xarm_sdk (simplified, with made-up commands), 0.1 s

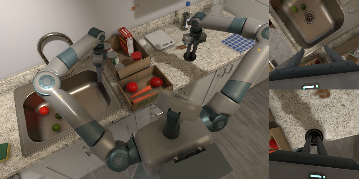R 525 -397 277, 0 0 -100, -26 -97 0, 22. L 573 195 319, -7 17 -98, 95 -30 -12, 91. Base. Camera -182 187 1113, 57 -14 -81, -35 -93 -8
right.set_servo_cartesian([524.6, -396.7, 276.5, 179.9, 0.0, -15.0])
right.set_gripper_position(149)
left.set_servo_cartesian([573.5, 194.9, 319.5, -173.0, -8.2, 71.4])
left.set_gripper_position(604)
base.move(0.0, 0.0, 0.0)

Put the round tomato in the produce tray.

right.set_servo_cartesian([524.7, -396.6, 277.0, 179.9, 0.0, -15.1])
right.set_gripper_position(3)
left.set_servo_cartesian([589.0, 269.3, 311.7, -174.0, -10.5, 70.6])
